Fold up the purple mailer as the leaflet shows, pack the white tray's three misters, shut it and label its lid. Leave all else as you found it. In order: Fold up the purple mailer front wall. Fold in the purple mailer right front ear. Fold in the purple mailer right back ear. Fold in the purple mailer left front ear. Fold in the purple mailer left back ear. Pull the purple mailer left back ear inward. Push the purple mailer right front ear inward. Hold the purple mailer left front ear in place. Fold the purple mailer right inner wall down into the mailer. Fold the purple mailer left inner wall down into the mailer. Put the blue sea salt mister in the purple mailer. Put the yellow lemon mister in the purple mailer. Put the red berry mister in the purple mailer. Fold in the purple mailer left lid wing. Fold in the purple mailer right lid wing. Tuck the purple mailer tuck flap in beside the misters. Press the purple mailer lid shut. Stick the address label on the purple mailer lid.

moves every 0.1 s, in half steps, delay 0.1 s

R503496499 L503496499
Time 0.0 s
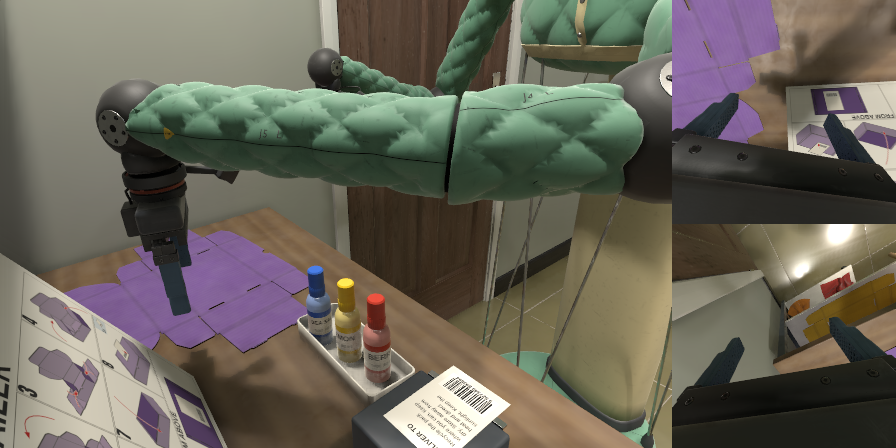C525 R491577524500600500529500404110e584561601 L443575368500600500529500404110e566522335

R497500494500508500500e481500492 L507502517500518500500
R486506484500518500500e465496493 L511506544500544500500
R478510477500526500500e455492492 L515512571500568500500
R475510475500530500460e454492489 L515512583500582500500
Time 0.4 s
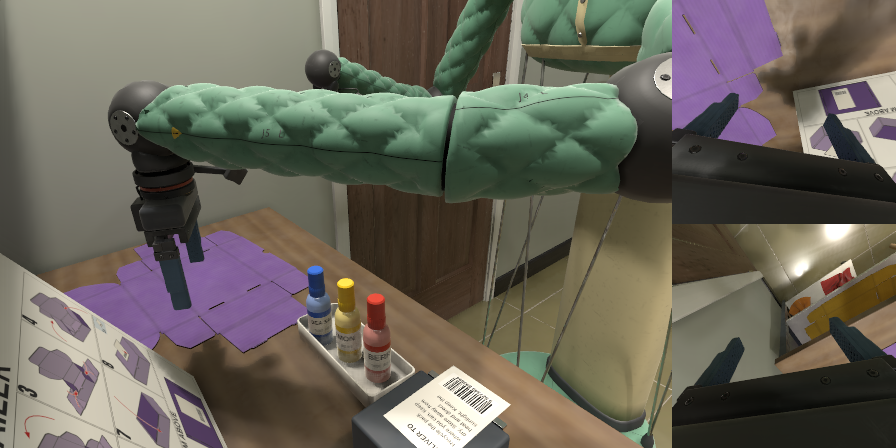C525 R488578521500600500518500402110e579560601 L445577377500600500501500400110e565522336

R473510474500534500460e454494485 L518514591500590500500
R472512472499536502460e453496482 L520514596502594501500
R469514468499538502460e448494482 L520514603502598501500
R504496505500496500460e495502493 L500496487500488500500
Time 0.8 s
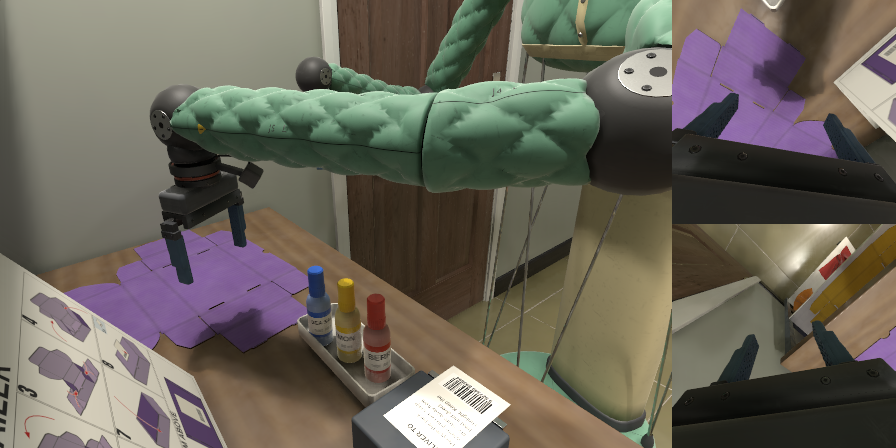C525 R484580516500600500498500400058e574559599 L449580397500600500437500422110e561521339

R507500508501492498460e499502493 L489488443
R505498507501492498464
hold
hold
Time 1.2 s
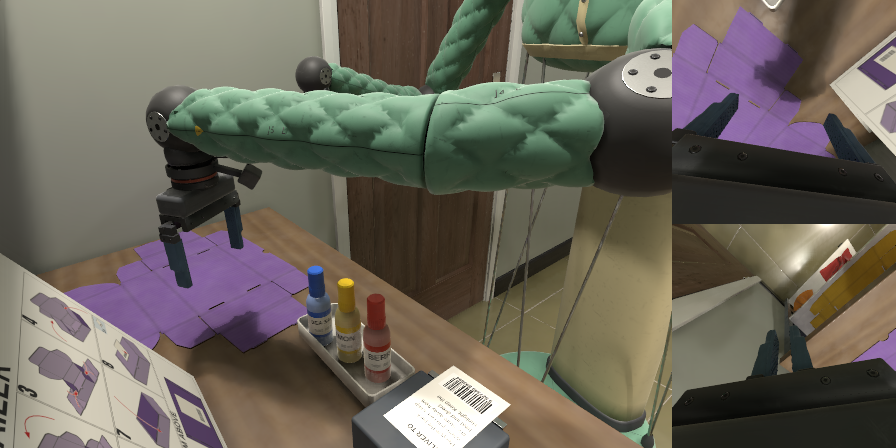C525 R484580517501600500502500400005e574559599 L447580389500600500458500409110e562521338

L507492531500526500500
L507492565500556500500
L504492590500574500500
L505494598500584500500
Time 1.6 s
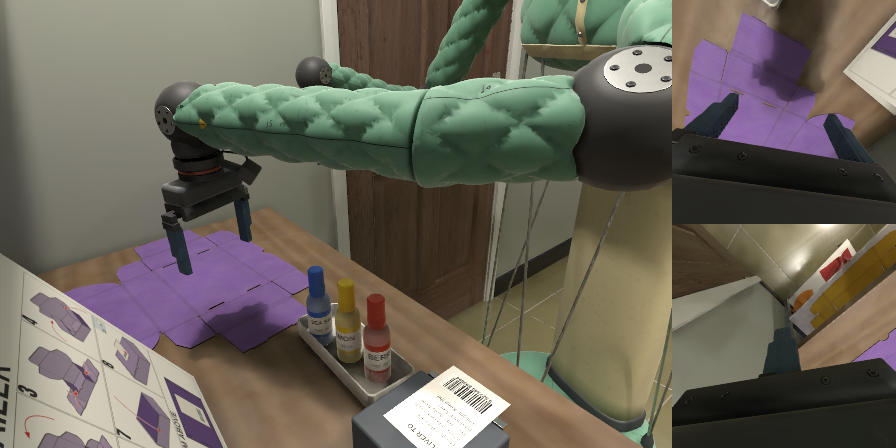C525 R485580517501600500502500400000e574559599 L447579398500600500436500423110e561521339

L506494605500590500500
L506494609500594500500
L506492609500596500500e447476549
L507490612500598500500
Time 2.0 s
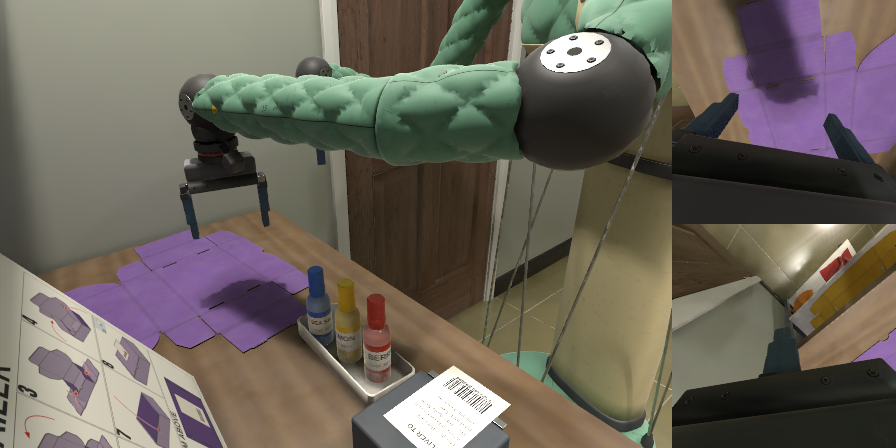C525 R485580517501600500502500400000e574559599 L448578420500600499402500479110e553518346

L507492607500594500500
L507492603500588500500
L505492593501580498500
L505494577503566499500
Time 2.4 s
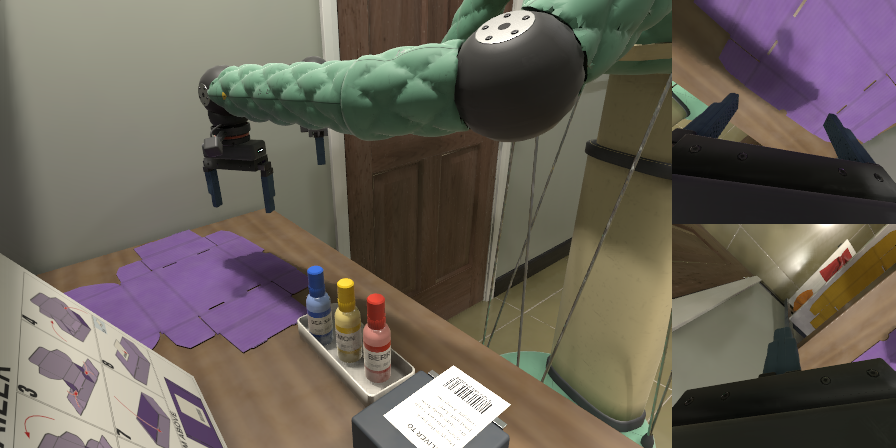C525 R485580517501600500502500400000e574559599 L449577445500600499413501550110e541512359

L504496545502540501500
hold
L503496499500502500500
hold
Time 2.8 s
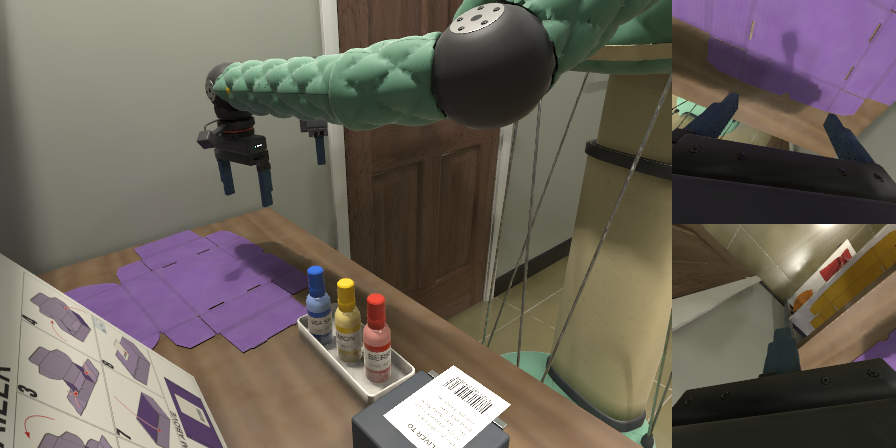C525 R485580517501600500502500400000e574559599 L449577451500600500424500565110e539511362

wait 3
L504496500
L504494500
hold
hold
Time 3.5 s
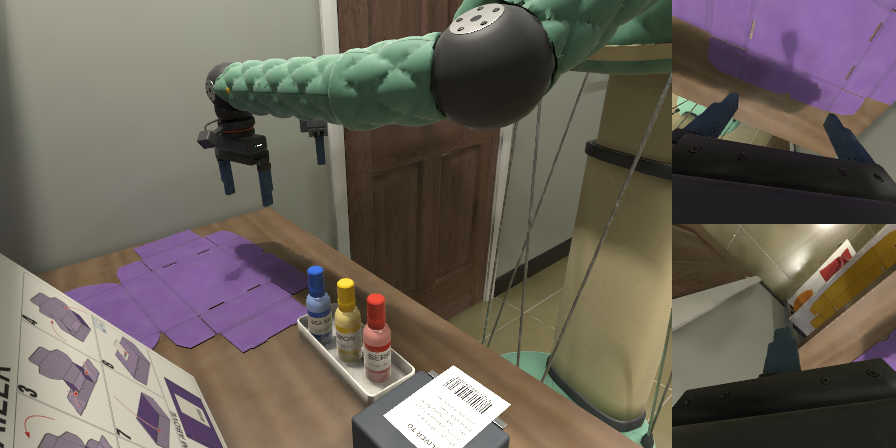C525 R485580517501600500502500400000e574559599 L449577451500600500424500565110e539511362

hold
B501502499
B505510496
L504496497 B512521492
R503496490 B518531488
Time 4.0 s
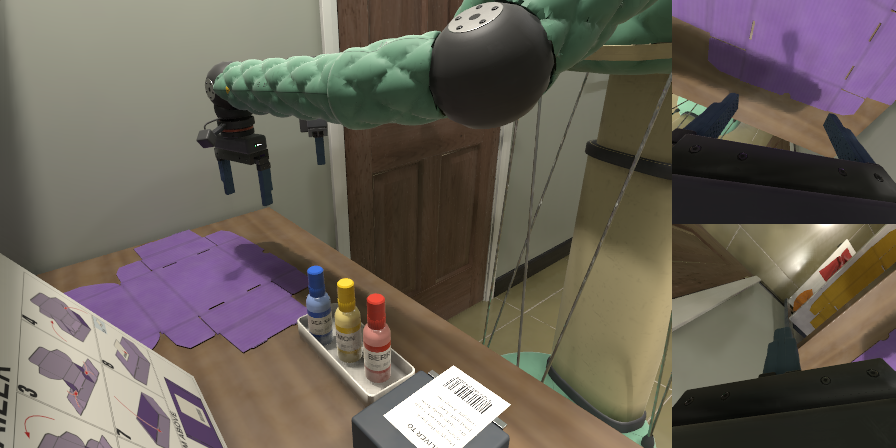C525 R484580517501600500501500400000e574559598 L449577451500600499424500565110e538511360

B524540485
B529549482
B532554480
B532555480
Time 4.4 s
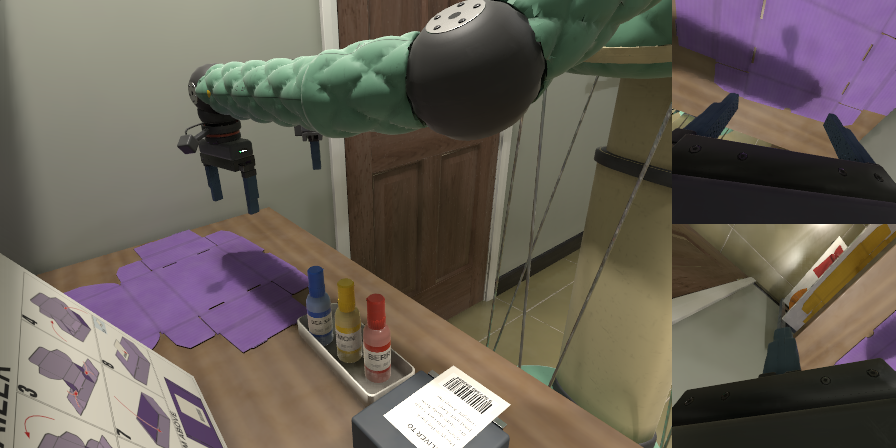C525 R481580502501600500496500400000e574559576 L442577438500600500427500569110e525511341

B532554480
B530551481
B525544484
B520535488
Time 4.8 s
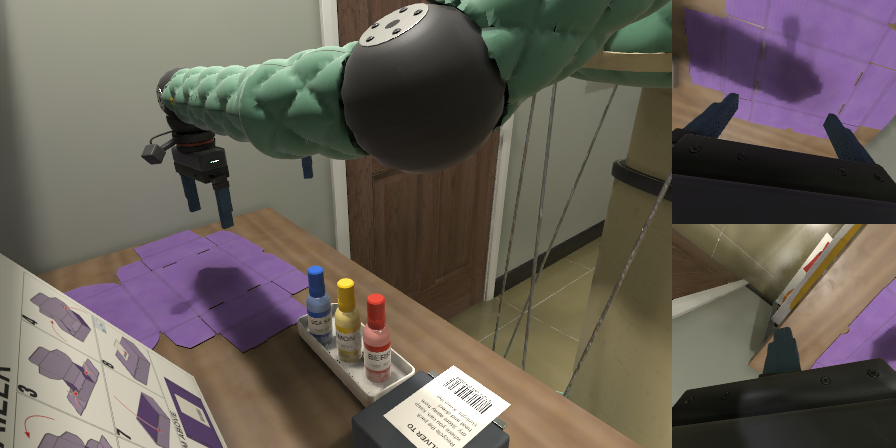C525 R477580489501600500491500400000e575559562 L435577427500600500431500572110e515511329

B514524492
B508513496
hold
hold
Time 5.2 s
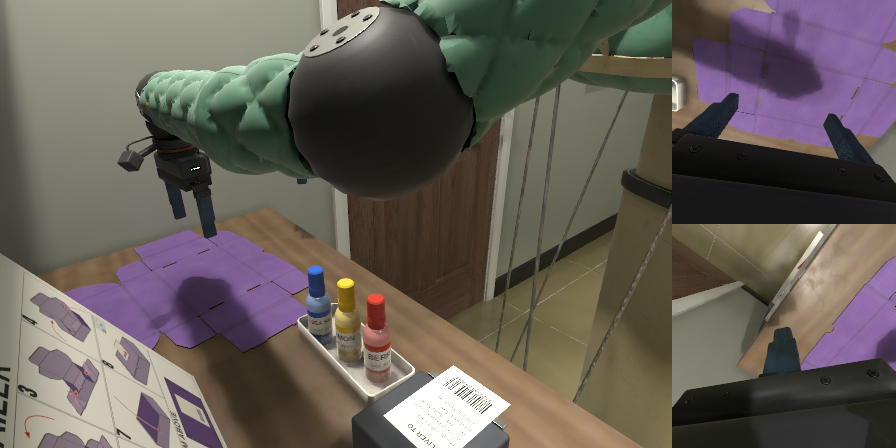C525 R474580481501600500489501401000e575559552 L431577420500600500433500574110e508511320

hold
hold
hold
hold
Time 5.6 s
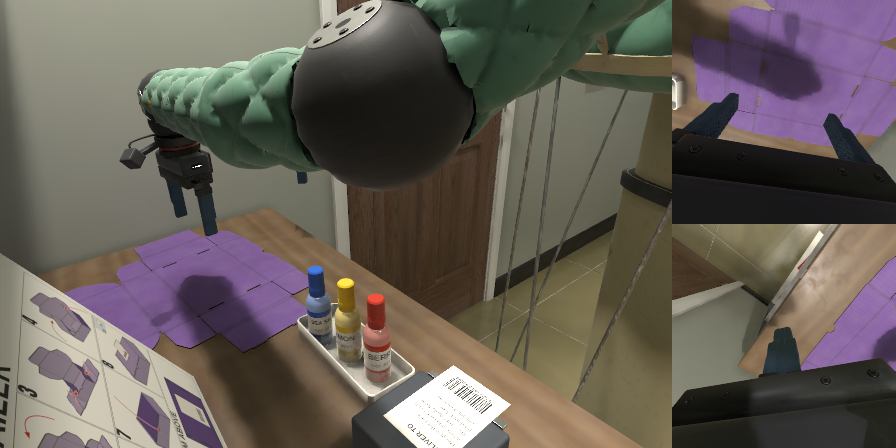C525 R475580482501600500489500401000e574559551 L431576421500600499433500574110e508511320

hold
hold
hold
R503498499 L503498499
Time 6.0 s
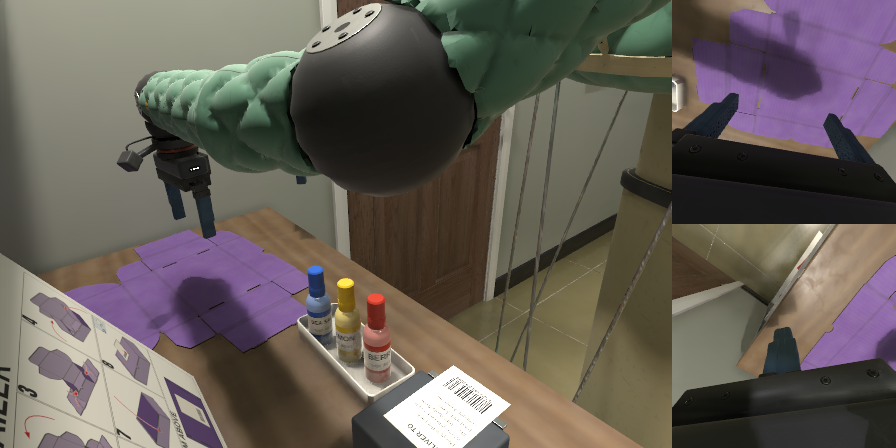C525 R474580481501600500489500401000e574559551 L431577420500600500433500574110e508511320

R503510499e488514493 L503510497e496514511
R501528496e489532494 L503528497e496532511
R501542496e491544495 L503544497e498546512
R501544498e491544495 L501546498e497548514
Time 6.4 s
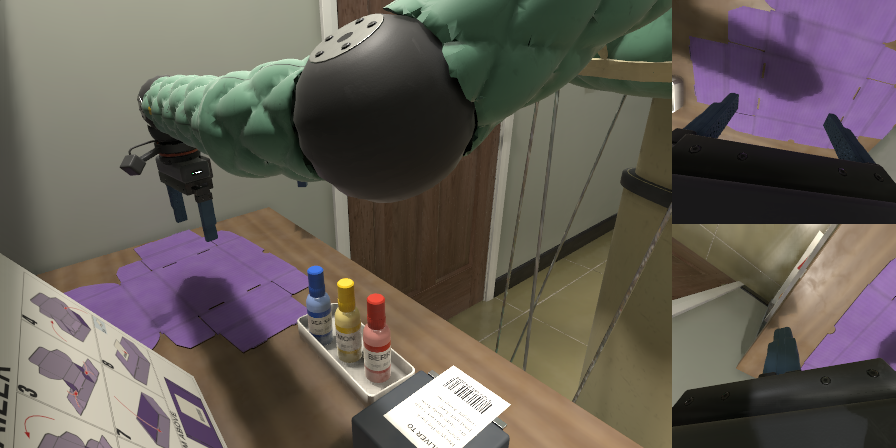C525 R474585481501600500489500401000e574564551 L431581420500600500433500574110e508517320

R502542501e493542495 L501540498e497544514
R504530500e489542496 L503528499e494538511
R504512500 L503512499
hold
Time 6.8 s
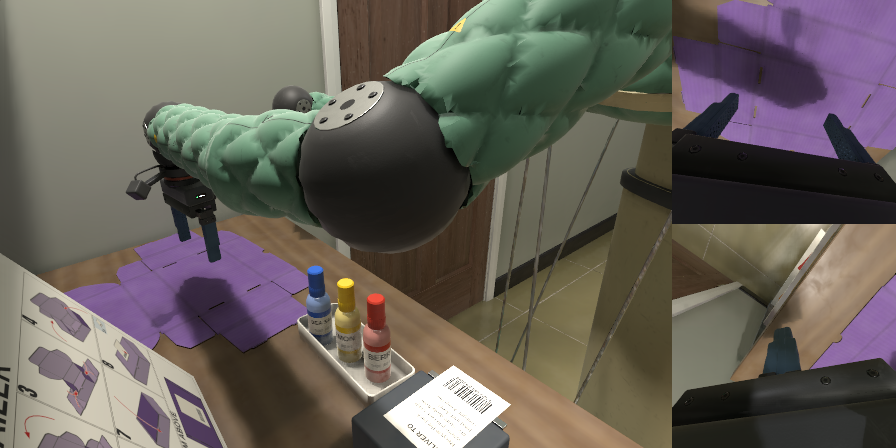C525 R474593481501600500489500401000e574572551 L431589420500600500433500574110e508524320

hold
hold
hold
R468494488500524500500e450490497 L503498499
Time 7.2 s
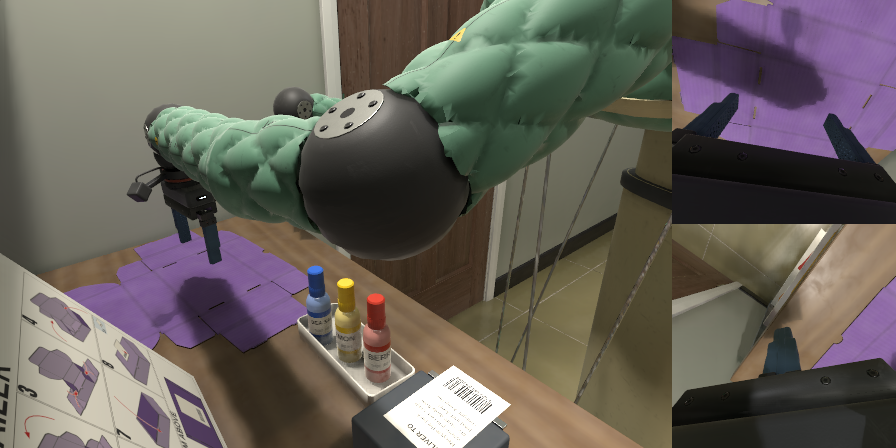C525 R475593482501600500489500401000e574572551 L431589420500600500433500574110e508524320

R432492477500550500500e412476495
R408488472502568501500e393470490
R404488471501572503500e393468484
R409486471499570502500e399464486
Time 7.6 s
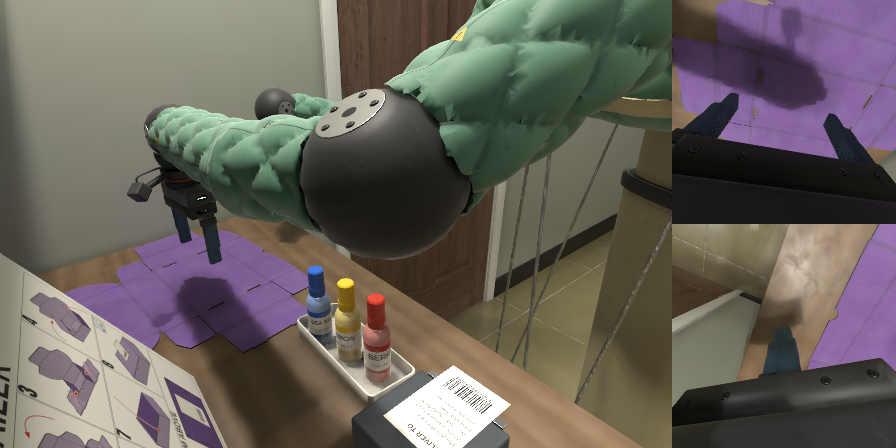C525 R460592477501600501454501411000e555566550 L431589420500600500433500574110e508524320

R422486475499562502500e408460490
R454490485499538502500e443472494
Re476490495
hold
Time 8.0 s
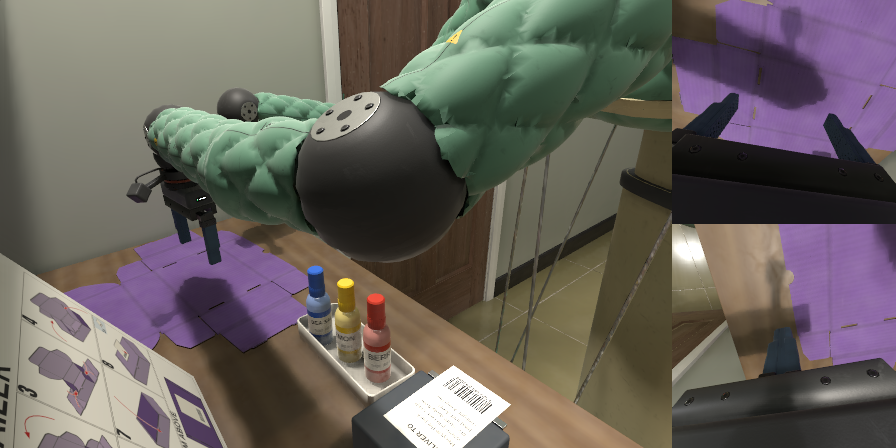C525 R446591474501600501426501433000e544561550 L431590420500600500433500574110e508524320

hold
hold
hold
R501496496
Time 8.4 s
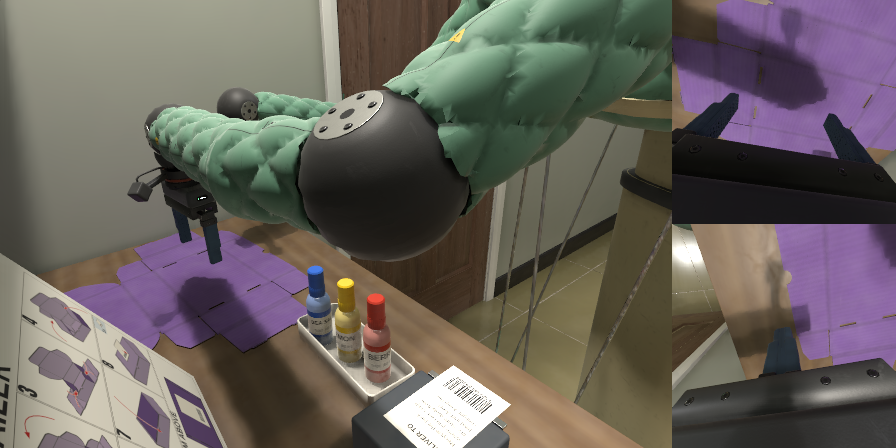C525 R446590474500600500426500433000e544560550 L431589420500600500433500574110e508524320

R502494494
hold
hold
hold
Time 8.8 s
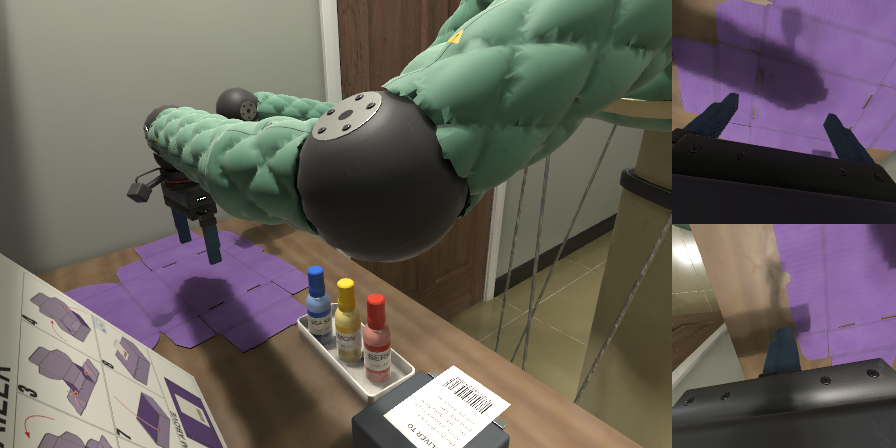C525 R446590473500600500426500433000e544561550 L431589420500600500433500574110e508524320

R504524500 L506524496
R507552498 L507554492
R510572497 L510576491
R508572496 L508576490
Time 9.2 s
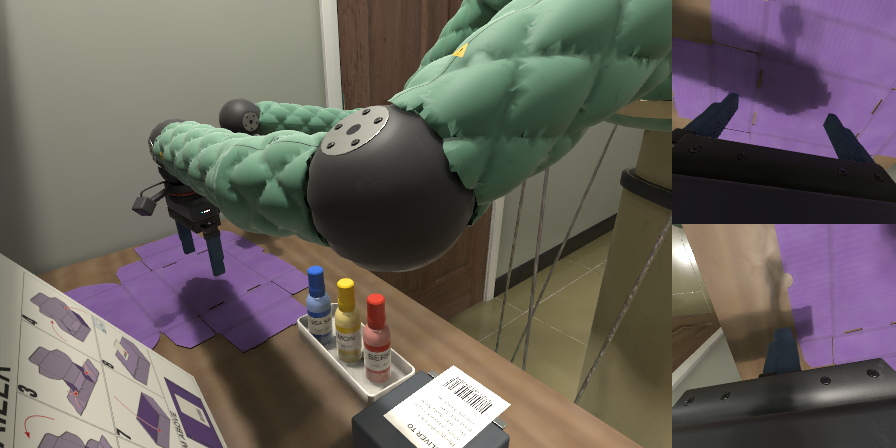C525 R447599473500600500426500433000e547563549 L432599419500600500433500574110e510528321

R506566496 L509570493500502500500
R503554497 L504556495
R501534498 L503540499
R501524498 L503530499
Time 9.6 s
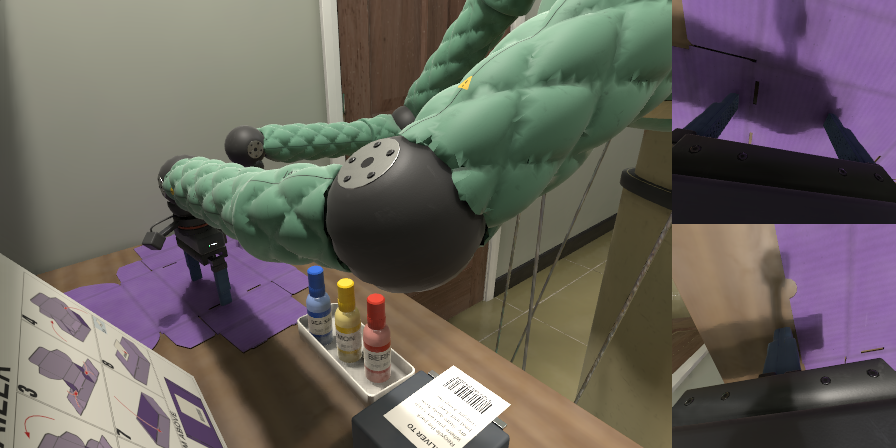C525 R447612473500600500426500433000e549565547 L433612419500600500434501575110e512533323

R496510492 L503514499
R490500488 L503514497
R490498488
R494494493
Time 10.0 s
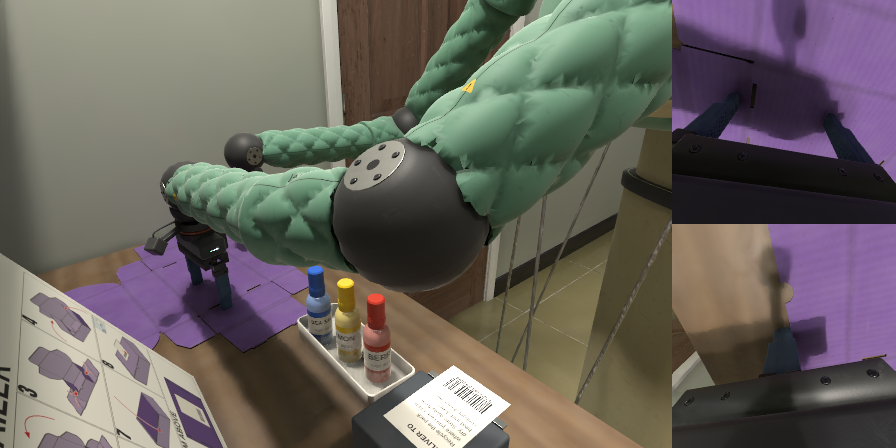C525 R446613471500600500426500433000e548566545 L432612419500600500434500575109e512533324

R497484497
R496472494
R493460491
R490452486
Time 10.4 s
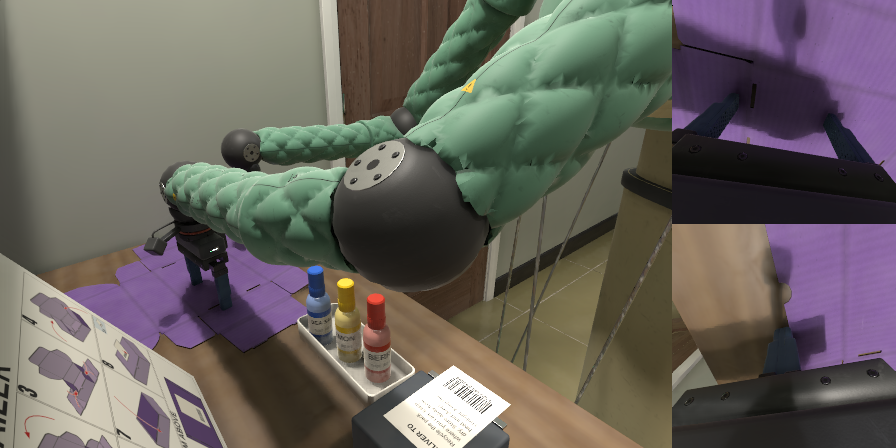C525 R445609471501600501426501433000e546565545 L432612419500600500433500574109e512533324

R484450479e468490488
R479452475
R476462472
R474474471497500503500
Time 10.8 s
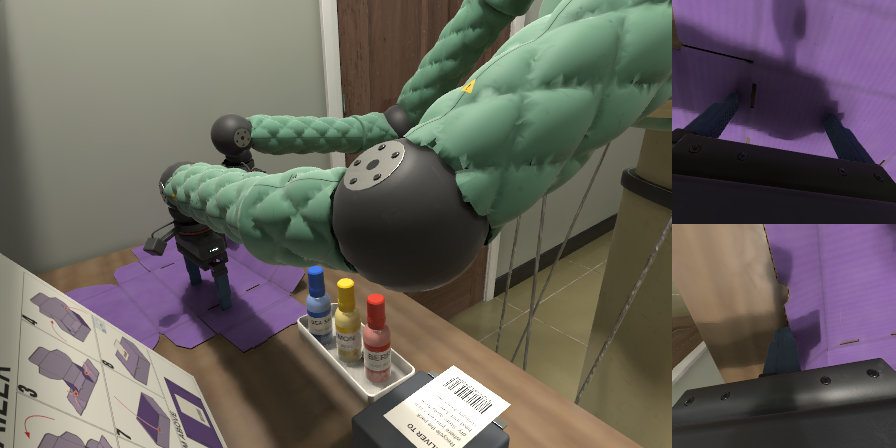C525 R442602468501600501426501433000e542564543 L432612419500600500433500574109e512533323

R473490469493500506500
R469502467490500509500
R469514467490500511500
R466518466489500513500
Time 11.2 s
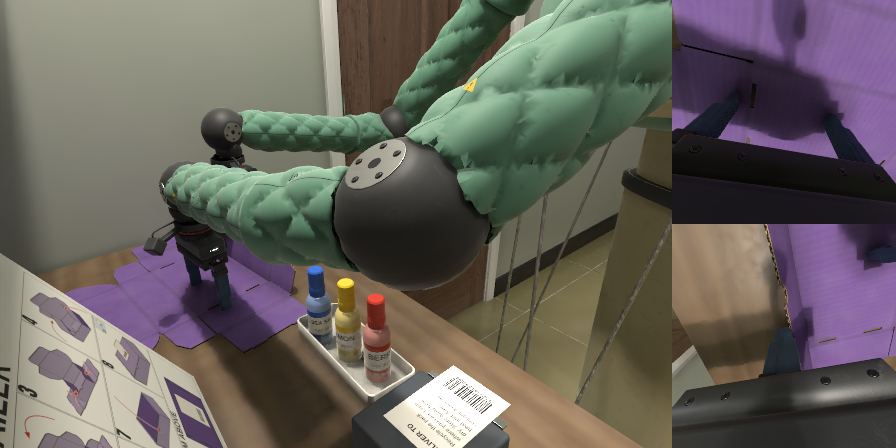C525 R435600462495600496426494433000e538565538 L432612419500600500433500574109e512533324

R469508469489502513500
R472508471490502511500
R477514476490500511500 L507514498500502500500
R484516486490506511500
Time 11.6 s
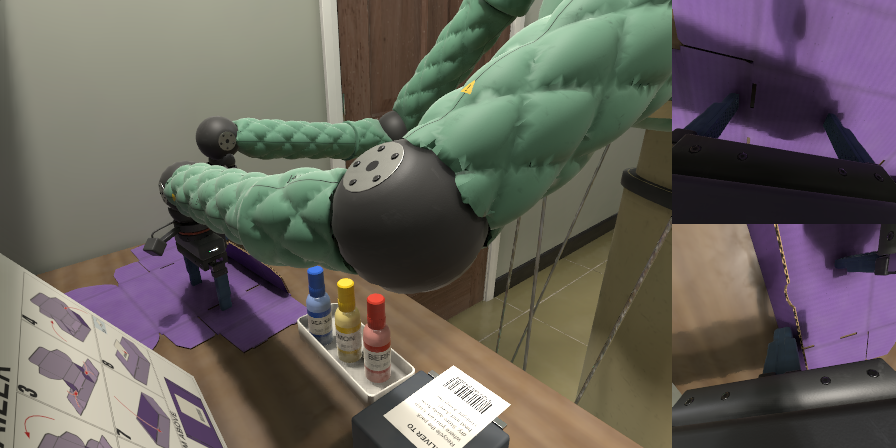C525 R429603456488599489426483434000e538567534 L432612419500600500433500574109e512533324

R506508517485540505500
R526498550477578498500
R528494574473598492500e582544492
R516496583471606492500e576544479
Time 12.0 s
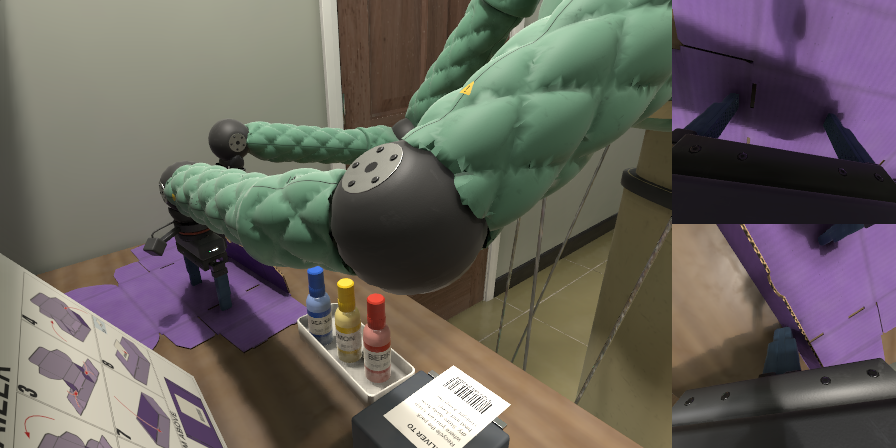C525 R432603462482597483408477468000e547572534 L432612419500600500433500574109e512533324

R490502579470606489500e551542453
R467510573469608486500e526540429
R446514561468604484500e498532412
R437516549468598484500e480524405
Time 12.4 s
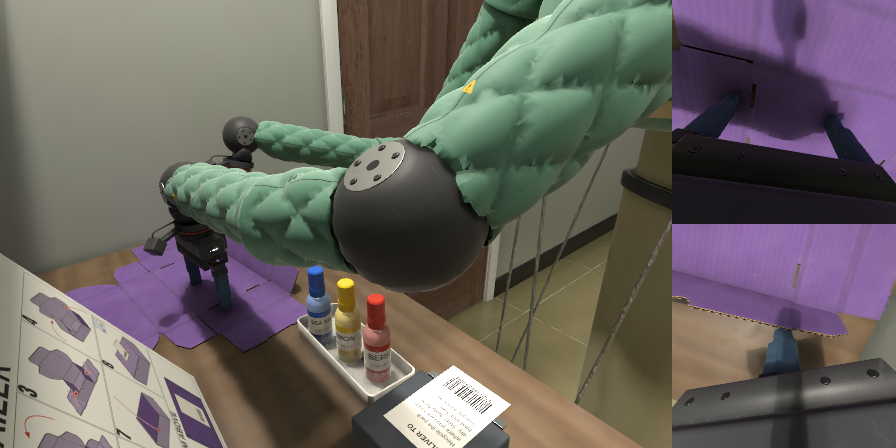C525 R428605478475594477411487544000e560580526 L432612419500600500433500574109e512533323

R439500516478564490500e457508425
R447482481
R461474462
R474476454
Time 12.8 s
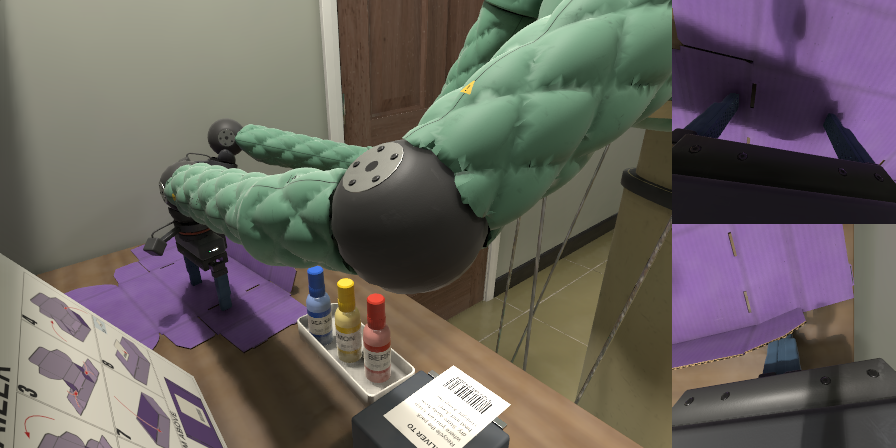C525 R415604479472593475433500574000e552583511 L432612419500600500433500574109e512533324

R489478449
R502482443
R514490444496500499500
R521498450493498495500e496504477
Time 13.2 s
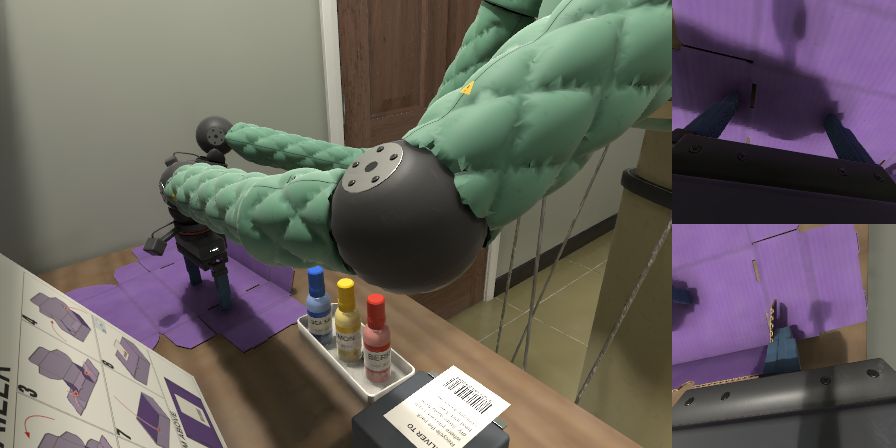C525 R414602468473593474433501574000e550583504 L432612419500600500433500574109e512533324

R528506459492496493500
R536512466490494492500
R546520474490494492500
R548524486490496492500
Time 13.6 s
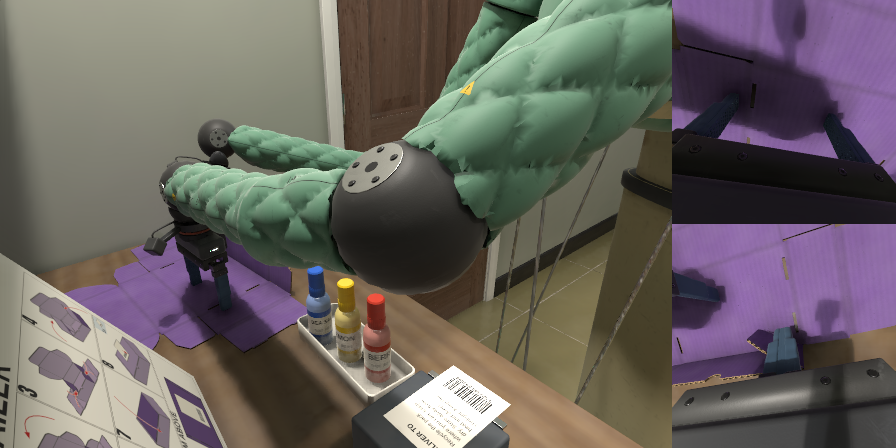C525 R420603462477592469431508572000e552584502 L432612419500600500433500574109e512533324

R544528495494498493500
R533516504
R520506503
R506498502
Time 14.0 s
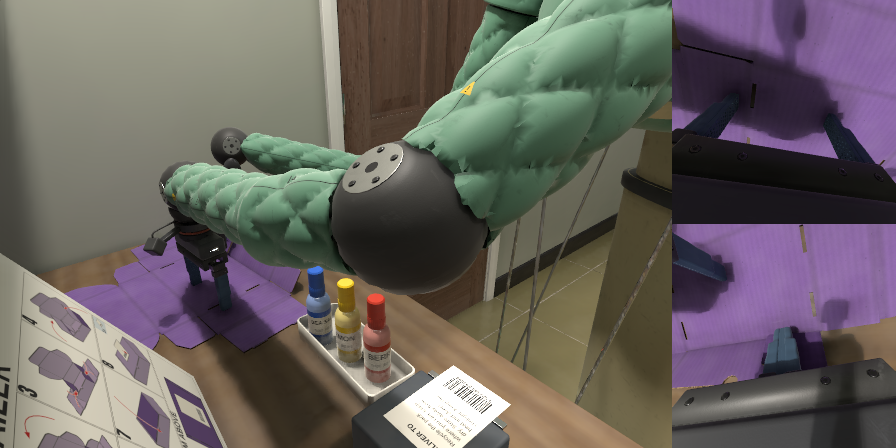C525 R428607461481592465431513571000e559587502 L432612419500600500433500574109e512533324

R474480501505502504500
R443464505512504509500e442478500
R436464523515506512500e443476511
R440472542515508512500e450476515
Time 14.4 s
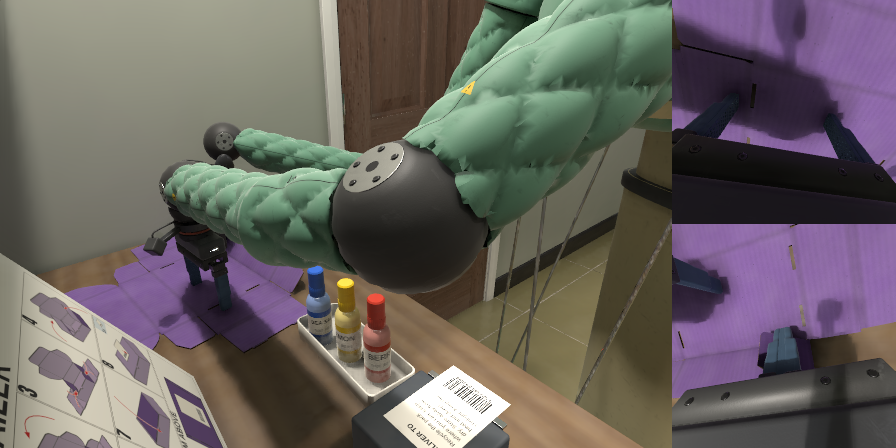C525 R420603462477593470431506572000e554586502 L432612419500600500433500574109e512533324

R430488534515506501500e427466503
R413496511515502488500e390450485
R400500493517500483500e369436469
R406504484517500483500e373430462
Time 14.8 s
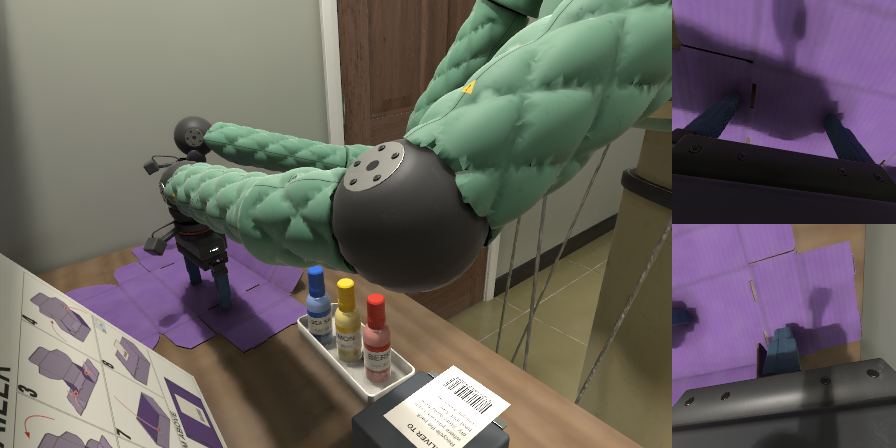C525 R401602468480596482434500575000e533576502 L432612419500600500433500574109e512533323

R409506475516500485500
R412508467514500484500
R422512463514500484500
R428516465514500486500
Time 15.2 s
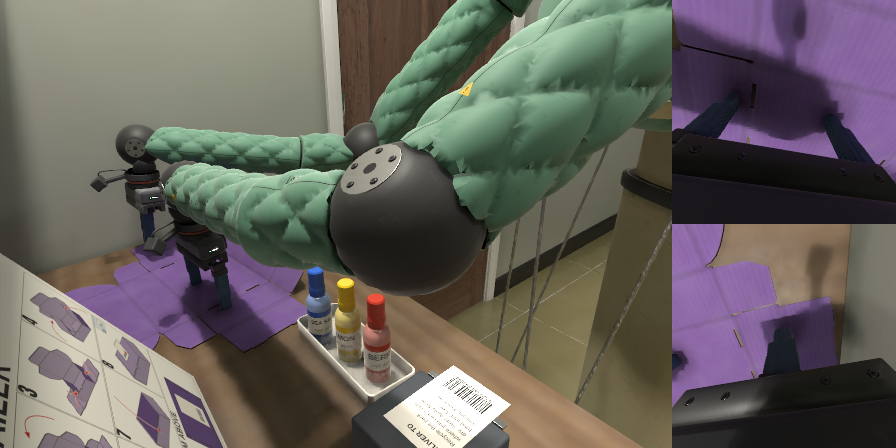C525 R382605462493599493434501575000e510560491 L432612419500600500433500574109e512533323

R451528471512500490500
R470534483512500492500
R490524492
hold
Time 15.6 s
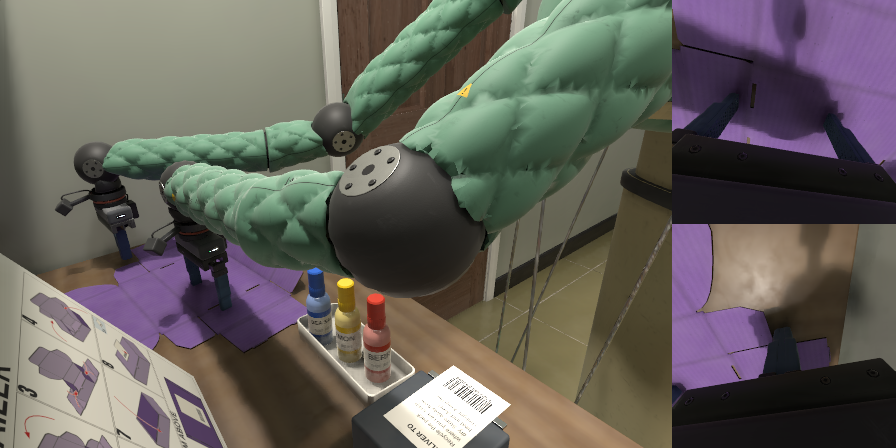C525 R374611458500600500434500575000e500550483 L432612419500600500433500574110e512533323

R504498500
R504496500500500500500
R503498497
R502504490500498500500
